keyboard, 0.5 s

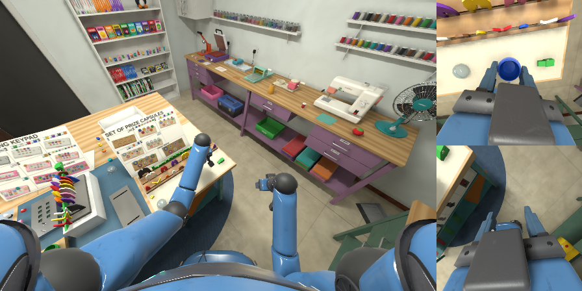R 227 664 323, 0 91 41, 100 0 1, 63. L -93 702 504, -10 97 23, 93 1 37, 49. Base. Head 0 49. Camera 1630, 0 75 66, 100 0 0

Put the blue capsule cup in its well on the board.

L> a34 r65 s15 i9 e6 l2 x2
